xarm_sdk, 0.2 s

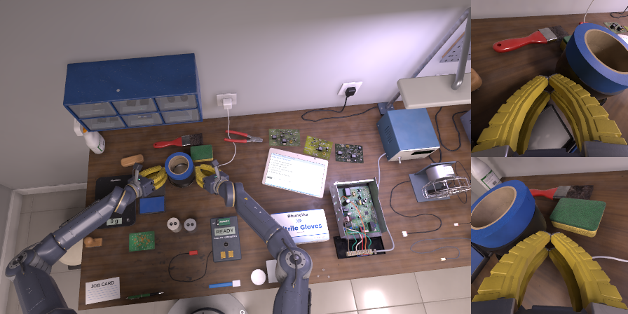R 682 279 37, 31 80 -51, 75 -53 -39, 0. L 619 416 37, 82 -23 -53, -3 -93 36, 0. Camera 322 -41 1312, 35 15 -93, 39 -92 0
right.set_servo_cartesian([682.4, 278.9, 36.5, -142.3, -49.8, 23.8])
right.set_gripper_position(0)
left.set_servo_cartesian([619.1, 416.1, 36.6, 145.5, -50.0, 26.2])
left.set_gripper_position(0)

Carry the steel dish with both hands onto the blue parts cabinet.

right.set_servo_cartesian([680.8, 284.1, 35.0, -142.3, -49.7, 23.7])
left.set_servo_cartesian([621.9, 409.8, 35.8, 145.8, -49.9, 26.1])
left.set_gripper_position(11)
